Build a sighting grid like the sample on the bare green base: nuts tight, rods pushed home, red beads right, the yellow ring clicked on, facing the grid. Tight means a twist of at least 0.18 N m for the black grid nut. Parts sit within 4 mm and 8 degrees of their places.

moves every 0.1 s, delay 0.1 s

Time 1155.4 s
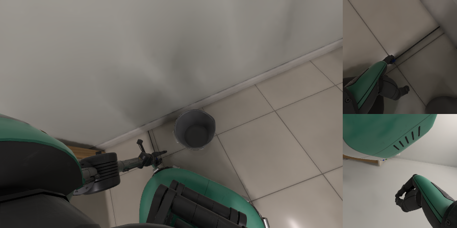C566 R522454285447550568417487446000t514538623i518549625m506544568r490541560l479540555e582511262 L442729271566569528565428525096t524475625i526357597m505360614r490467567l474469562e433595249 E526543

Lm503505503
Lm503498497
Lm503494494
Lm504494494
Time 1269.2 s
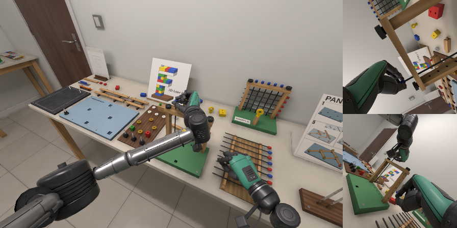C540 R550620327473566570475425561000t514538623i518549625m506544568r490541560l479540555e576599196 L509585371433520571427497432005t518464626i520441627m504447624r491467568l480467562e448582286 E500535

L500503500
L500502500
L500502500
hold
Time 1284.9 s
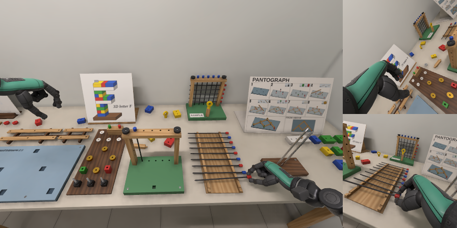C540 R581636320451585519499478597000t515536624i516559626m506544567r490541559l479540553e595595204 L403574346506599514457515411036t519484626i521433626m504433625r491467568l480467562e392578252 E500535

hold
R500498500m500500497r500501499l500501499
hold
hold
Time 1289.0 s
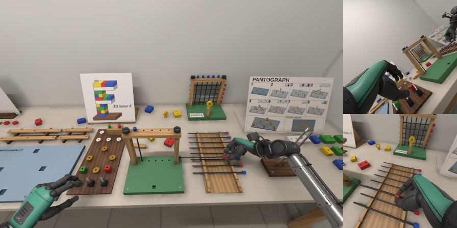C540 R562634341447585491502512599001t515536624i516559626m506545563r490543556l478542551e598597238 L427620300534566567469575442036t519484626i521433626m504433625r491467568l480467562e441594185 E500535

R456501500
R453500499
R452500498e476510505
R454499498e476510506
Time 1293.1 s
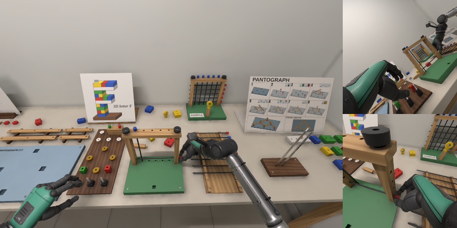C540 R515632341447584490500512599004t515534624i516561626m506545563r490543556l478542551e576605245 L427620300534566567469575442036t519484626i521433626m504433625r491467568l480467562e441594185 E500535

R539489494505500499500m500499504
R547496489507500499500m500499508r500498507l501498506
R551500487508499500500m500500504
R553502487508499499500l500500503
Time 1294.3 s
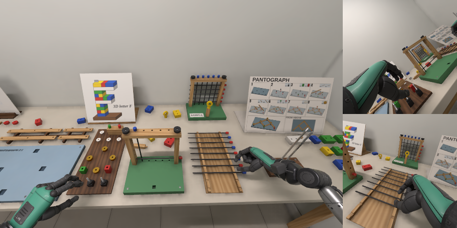C540 R572630329450585516499482598008t514530624i515564625m506544573r490541566l479539559e604591214 L427620300534566567469575442036t519484626i521433626m504433625r491467568l480467562e441594185 E500535

R513518497502500500500
R503514500
R501508500
R500503499
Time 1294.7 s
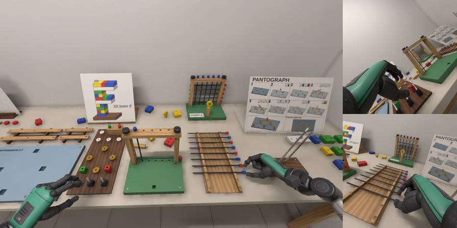C540 R581636327450585520499477597008t514530624i515564625m507544574r490541566l479539560e604591211 L427620300534566567469575442036t519484626i521433626m504433625r491467568l480467562e441594185 E500535

R500502499
hold
hold
hold
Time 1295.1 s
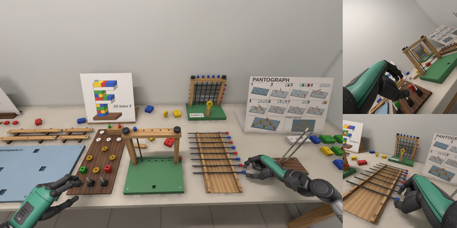C540 R581637327450585519499477597008t514530624i515564625m507544574r490541566l479539560e604591211 L427620300534566567469575442036t519484626i521433626m504433625r491467568l480467562e441594185 E500535

R500503500500499500500
R501506499
R501509500
R500509501
R500508502
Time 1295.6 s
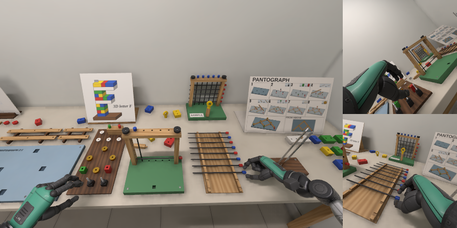C540 R581639327450585519498477597008t514530624i515564625m507544574r490541566l479539560e603592212 L427620300534566567469575442036t519484626i521433626m504433625r491467568l480467562e441594185 E500535

R500507502
R500505502
R500504501
hold
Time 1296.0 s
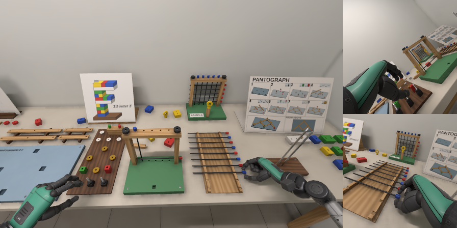C540 R581642328450585519498477597008t514530624i515564625m507544574r490541566l479539560e602593213 L427620300534566567469575442036t519484626i521433626m504433625r491467568l480467562e441594185 E500535

hold
hold
Rt501505500i501496500
hold
hold
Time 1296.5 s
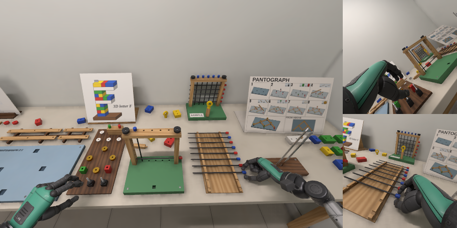C540 R581643328450585519498477597008t515531624i515563625m507544574r490541566l479539560e602593213 L427620300534566567469575442036t519484626i521433626m504433625r491467568l480467562e441594185 E500535

Rt500504500i500496500
Rt500501500i499500500
Rt500505498i500495498m500500499r500500499l500500499
Rt501510496i502490496m500500497r500500497l500500497
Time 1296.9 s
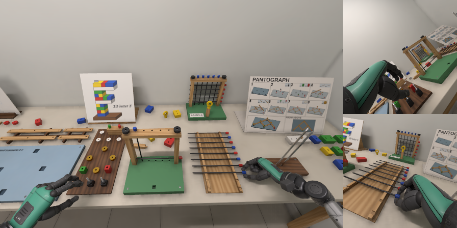C540 R581643328450585519499477597002t515535625i516560626m507544574r490541566l479539560e602593213 L427620300534566567469575442036t519484626i521433626m504433625r491467568l480467562e441594185 E500535

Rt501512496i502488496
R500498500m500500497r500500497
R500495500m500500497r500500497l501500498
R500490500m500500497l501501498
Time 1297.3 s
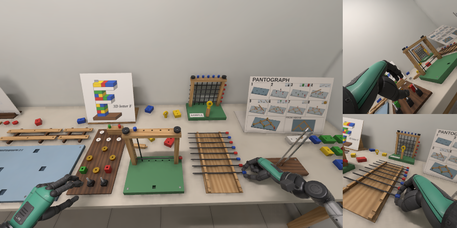C540 R581643328450585519499477597001t515536624i516559625m507544572r490541563l479539557e602593213 L427620300534566567469575442036t519484626i521433626m504433625r491467568l480467562e441594185 E500535

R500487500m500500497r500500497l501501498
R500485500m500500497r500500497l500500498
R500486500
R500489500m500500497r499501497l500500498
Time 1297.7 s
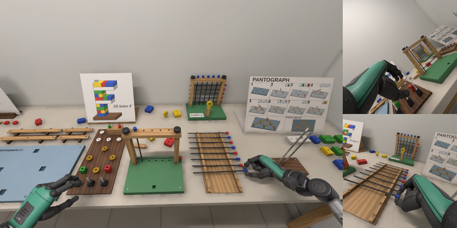C540 R581638328450585519499477597001t515536624i516559625m507544568r490541560l479540554e604591212 L427620300534566567469575442036t519484626i521433626m504433625r491467568l480467562e441594185 E500535

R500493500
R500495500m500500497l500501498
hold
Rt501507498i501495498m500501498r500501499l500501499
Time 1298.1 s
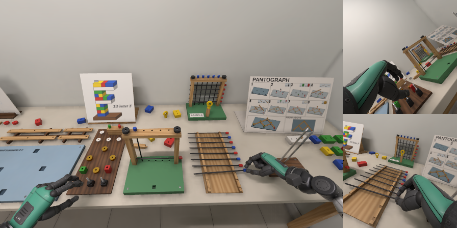C540 R581635328450585519499477597000t515541622i517553623m507544565r490541557l479540552e605590212 L427620300534566567469575442036t519484626i521433626m504433625r491467568l480467562e441594185 E500535

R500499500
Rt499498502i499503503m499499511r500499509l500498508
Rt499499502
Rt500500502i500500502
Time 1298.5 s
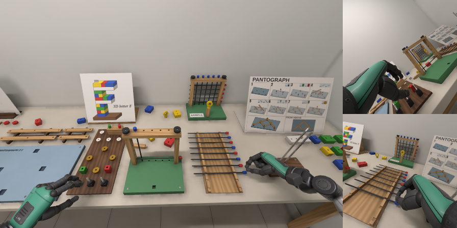C540 R581634328450585519498477597000t515542623i517554624m507545565r490541558l478541553e605590212 L427620300534566567469575442036t519484626i521433626m504433625r491467568l480467562e441594185 E500535

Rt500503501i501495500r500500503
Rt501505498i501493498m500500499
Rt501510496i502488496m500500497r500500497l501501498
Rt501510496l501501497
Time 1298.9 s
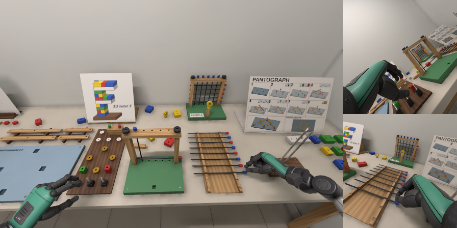C540 R581634328450585519498477597000t515542625i517554626m506544574r490540566l478539559e605590212 L427620300534566567469575442036t519484626i521433626m504433625r491467568l480467562e441594185 E500535

Rt501505499i501495499m500500497
Rm500500497r500500497l500500498
R500500500t500504499i500496499
R500502500t500498499i499501499m501500500r501500500l501500500
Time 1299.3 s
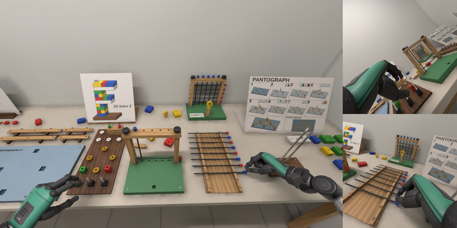C540 R581634328450585519498477597000t515542625i517553626m506544570r490541563l479540556e605590212 L427620300534566567469575442036t519484626i521433626m504433625r491467568l480467562e441594185 E500535

R501503499500499500500t500491500i499509500m500500504r500500502l500500502
R501504499t500488500i498515501m500500505l501499503
R501504499500499500500t500490500i498513500r499500502
R500504499500499500500i499506499r500500502l500500502
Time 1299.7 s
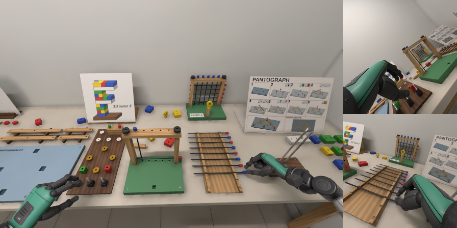C540 R581635328450585519498477597001t515535625i516558626m506543573r490540563l479539558e605591212 L427620300534566567469575442036t519484626i521433626m504433625r491467568l480467562e441594185 E500535

R501504499r500500502
R501504499500499500500
R500504500r500500501
R500505500
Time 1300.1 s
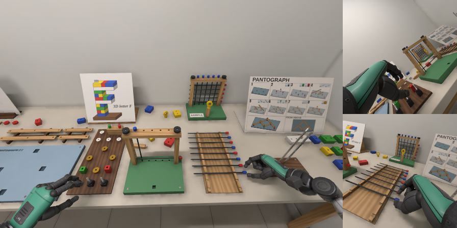C540 R582637327450585518496477597010t515529624i515564625m506544574r490540565l478539559e604591212 L427620300534566567469575442036t519484626i521433626m504433625r491467568l480467562e441594185 E500535

R500507500t500501500
R500508501
R500508502
R500508502
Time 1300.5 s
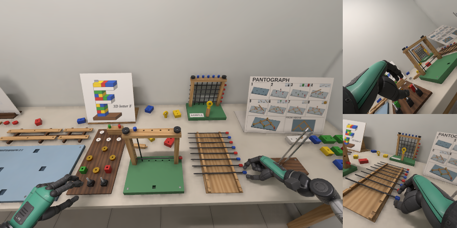C540 R581640327450585518496477597009t515530624i515564625m506544574r490540566l478539560e603592213 L427620300534566567469575442036t519484626i521433626m504433625r491467568l480467562e441594185 E500535

R500507502
R500505501
hold
R500501500
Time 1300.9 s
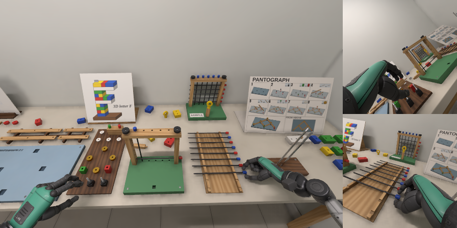C540 R582643328450585518496477597009t515530624i515564625m506544574r490540566l478539560e602593214 L427620300534566567469575442036t519484626i521433626m504433625r491467568l480467562e441594185 E500535

hold
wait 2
Rt500504500i500497500
Rt500505500i500496500
Rt500505500
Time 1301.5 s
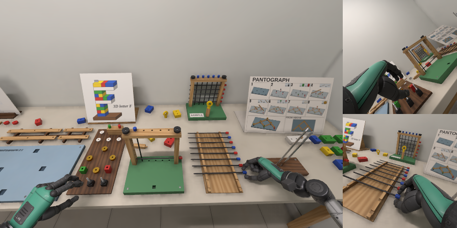C540 R582643328450585518496477597007t515532624i515563625m506544574r490540566l478539560e602593214 L427620300534566567469575442036t519484626i521433626m504433625r491467568l480467562e441594185 E500535

Rt500505500i500496500
Rt500505500i501495500
Rt501503499i501496499
Rt501507497i502492497m500500497r500500498l501500498
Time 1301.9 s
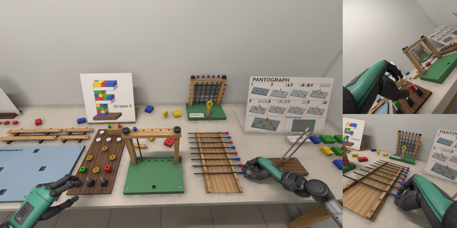C540 R582643328450585518496477597002t515535625i516560626m506544574r490540566l478539560e602593214 L427620300534566567469575442036t519484626i521433626m504433625r491467568l480467562e441594185 E500535

Rt501512495i502487495r500500497
Ri502488496m500500497l501500497
Rt501513496m500500497r500500497
Rm500500497r500500497l501500497
Rm500500497
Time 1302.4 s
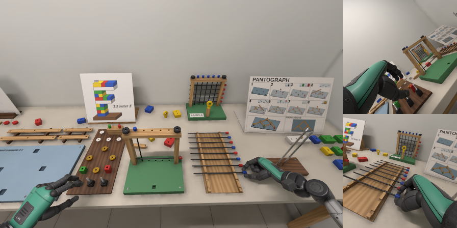C540 R582643328450585518496477597000t515536624i516559625m506544571r490540563l479539557e602593214 L427620300534566567469575442036t519484626i521433626m504433625r491467568l480467562e441594185 E500535

Rm500500497r500500497l500500498
R500498500t501512496m500500497l500500498
R500495500
R500491500m500500497r500501497l500501498
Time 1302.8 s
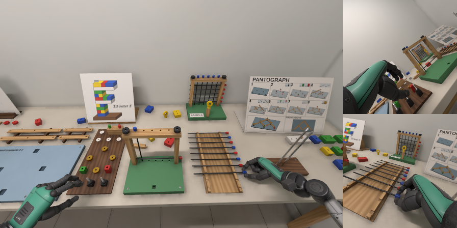C540 R581643328450585518496477597000t516536624i517559625m506544567r490540560l479539554e602593214 L427620300534566567469575442036t519484626i521433626m504433625r491467568l480467562e441594185 E500535

R500488500
R500486500
R500486500m500501498r499501499l500501499
R500488500
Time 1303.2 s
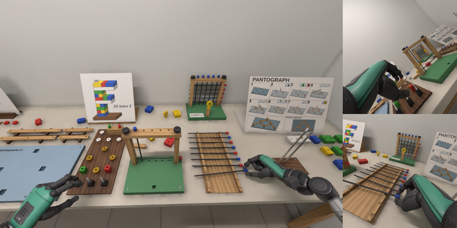C540 R582638328450585518496477597000t515536624i517559625m506544564r490541557l479540552e604592213 L427620300534566567469575442036t519484626i521433626m504433625r491467568l480467562e441594185 E500535

R500492500
R500495500r500502499l500501499
R500497500
R500498500
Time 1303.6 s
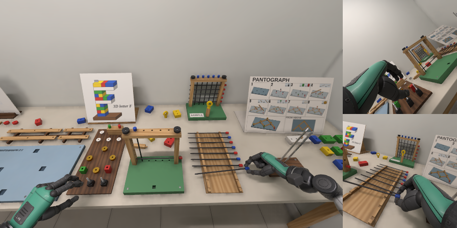C540 R582635328450585518496477597001t515536624i517559625m506545563r490542556l478541551e605590213 L427620300534566567469575442036t519484626i521433626m504433625r491467568l480467562e441594185 E500535

hold
R500499500
hold
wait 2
Rt503512496i501488495
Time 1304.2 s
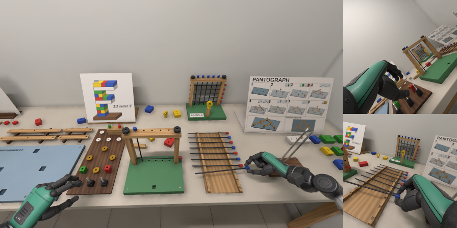C540 R582634328450585518496477597001t515536624i517559625m506545563r490543556l478542551e605590213 L427620300534566567469575442036t519484626i521433626m504433625r491467568l480467562e441594185 E500535

hold
hold
hold
hold
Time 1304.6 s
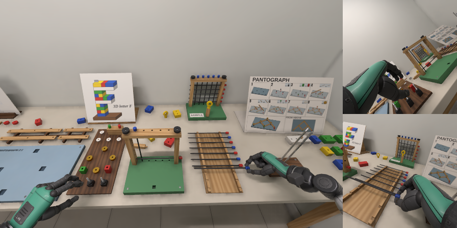C540 R582634328450585518496477597001t516536624i516559625m506545563r490543556l478542551e605590213 L427620300534566567469575442036t519484626i521433626m504433625r491467568l480467562e441594185 E500535

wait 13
Rt501512496i502488496
hold
hold
hold
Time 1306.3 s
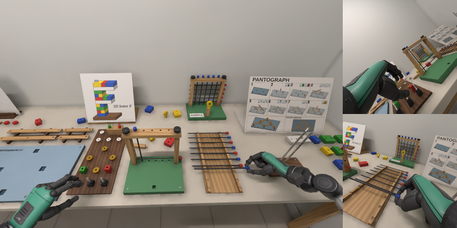C540 R582634328450585518496477597001t516536624i516559625m506545563r490543556l478542551e605590213 L427620300534566567469575442036t519484626i521433626m504433625r491467568l480467562e441594185 E500535

hold
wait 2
R496486501503497498500
R491471501506494496500
R487457502508492494500
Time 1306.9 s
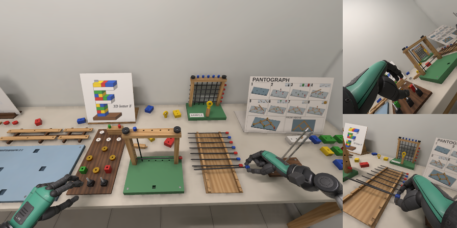C540 R581631328451585519493475597001t516536624i516559625m506545563r490543556l478542551e605590213 L427620300534566567469575442036t519484626i521433626m504433625r491467568l480467562e441594185 E500535

R484451502509491493500
R484446503510491492500
R483445503510490492500
R483445503510490492500
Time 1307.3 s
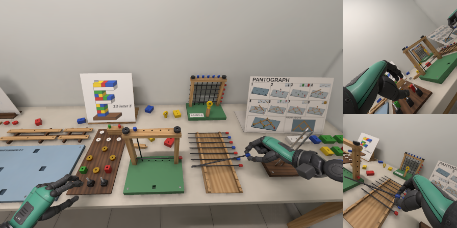C540 R575611329458587524478464591001t516536624i516559625m506545563r490543556l478542551e610586213 L427620300534566567469575442036t519484626i521433626m504433625r491467568l480467562e441594185 E500535

R483446502510490493500
R484446502510490493500
R484446503510490493500
R483446503510490492500
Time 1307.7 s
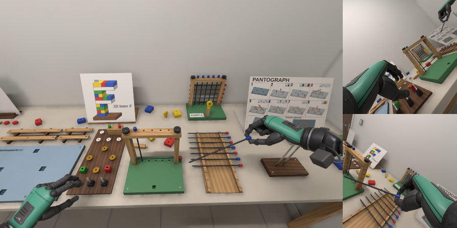C540 R568588331464588531461455581001t516536624i516559625m506545563r490543556l478542551e615582218 L427620300534566567469575442036t519484626i521433626m504433625r491467568l480467562e441594185 E500535

R483446503510490492500
R483446502510490492500
R484447502510490493500
R482447503510489493500e516467528
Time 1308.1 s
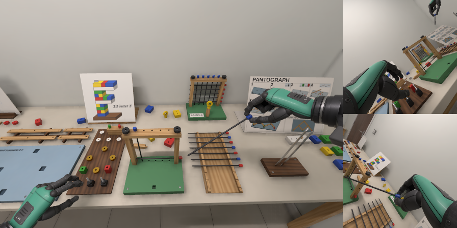C540 R561566332469587539445450567001t516536624i516559625m506545563r490543556l478542551e621574228 L427620300534566567469575442036t519484626i521433626m504433625r491467568l480467562e441594185 E500535

R480449503511489492500e516459526
R478454503511489492500
R477461502511490492500
R476467503511490493500e501478526
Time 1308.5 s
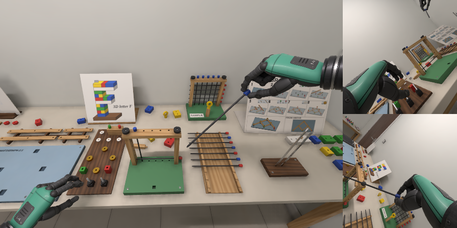C540 R553546333473584547430449550001t516536624i516559625m506545563r490543556l478542551e627558239 L427621300534566567469575442036t519484626i521433626m504433625r491467568l480467562e441595185 E500535

R472471503511489493500e492498536
R467476504511488492500
R463479504512488491500
R461483503513488491500
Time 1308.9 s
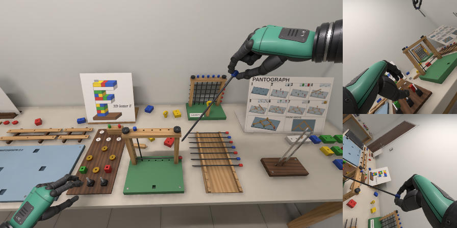C540 R541535335475579555418452531001t516536624i516559625m506545563r490543556l478542551e625554252 L427620300534566567469575442036t519484626i521433626m504433625r491467568l480467562e441594185 E500535

R459487502513488491500
R458491502513488491500
R457495502513488490500
R457498503513488490500
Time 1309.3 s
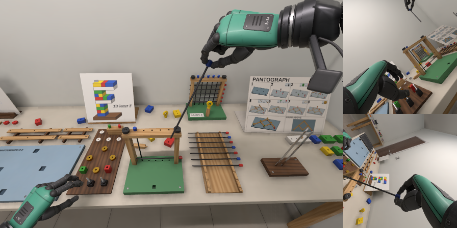C540 R524530336475572565408461508001t516536624i516559625m506545563r490543556l478542551e616556269 L427620300534566567469575442036t519484626i521433626m504433625r491467568l480467562e441594185 E500535

R457500503512488491500
R457501503512488491500
R456501502513488491500
R456500502513488491500
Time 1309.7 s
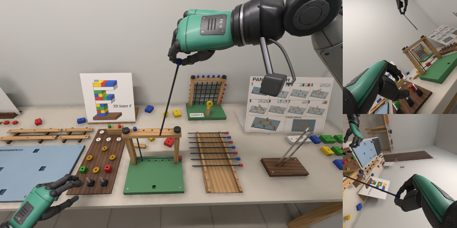C540 R506530338473564572404475486001t516536624i516559625m506545563r490543556l478542551e604556282 L427620300534566567469575441036t519484626i521433626m504433625r491467568l480467562e441594185 E500535

R456500503512488491500
R457501503512488491500
R459502503512488491500
R466506502510490493500
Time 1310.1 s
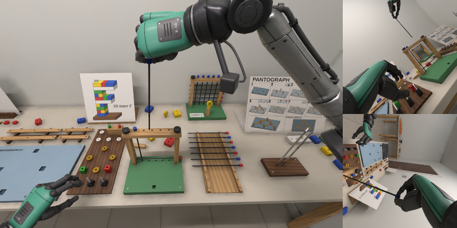C540 R488530339468555578406492467001t516536624i516559625m506545563r490543556l478542551e592553292 L427620300534566567469575442036t519484626i521433626m504433625r491467568l480467562e441594185 E500535

R479512501506494496500
R490514500503497498500
R497510500
R499505500501499500500
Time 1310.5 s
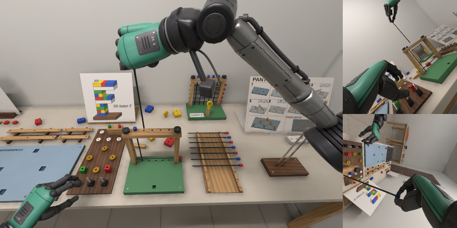C540 R480534340465550579409501460001t516536624i516559625m506545563r490543556l478542551e585553295 L427620300534566567469575442036t519484626i521433626m504433625r491467568l480467562e441594185 E500535

R499502500
R499501500
hold
hold
